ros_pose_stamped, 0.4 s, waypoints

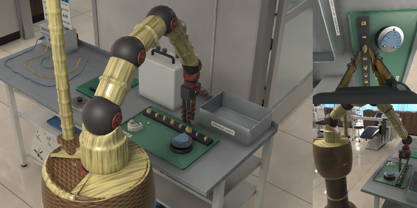R 603 351 96, -1 -2 -100, -94 -35 2, 31. Base. Camera -417 -1182 1355, 41 74 -54, 88 -48 0
pose: {position: {x: 0.6030, y: 0.3505, z: 0.0962}, orientation: {x: 0.823, y: -0.569, z: 0.000, w: 0.010}}
gripper: {position: 0.0312}
base: {forward: 0.0000, left: 0.0000, turn_left: 0.000}

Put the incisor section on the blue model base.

pose: {position: {x: 0.6035, y: 0.3519, z: 0.0784}, orientation: {x: 0.822, y: -0.569, z: -0.001, w: 0.004}}
base: {forward: 0.0001, left: -0.0002, turn_left: 0.000}
